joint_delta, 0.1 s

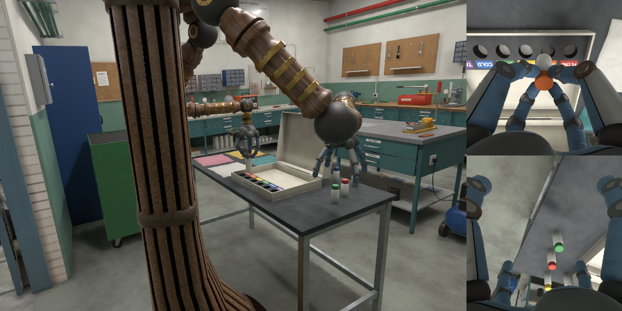R joints 34 43 -89 98 43 -97 -29, 586 -30 210, 0 0 -100, 0 100 0, 195, tips 0 -110 179, 109 0 179, 0 109 179, -109 0 179. L joints -48 -48 55 124 38 -91 -21, 312 489 176, 0 0 -100, -90 44 0, 24, tips 0 22 179, 23 0 179, 0 -22 179, -22 0 178. Torso joints 623. Base. Camera -19 -1036 590, 15 95 -26, 98 -17 -5

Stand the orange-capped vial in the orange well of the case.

R499500500499500500500500 L509499484468492532482485t500487494i483500491m500521489r515499492 B500500500
